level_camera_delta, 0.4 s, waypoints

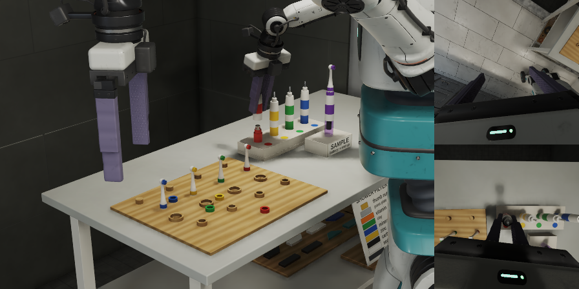R 99 629 1920, -16 96 21, 80 0 60, 24. L -135 377 954, 0 100 0, 17 0 99, 128. Base. Camera 769, -1 36 93, 100 2 0

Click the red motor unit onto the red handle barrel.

R500511501500500500476 L500500500 B500500500
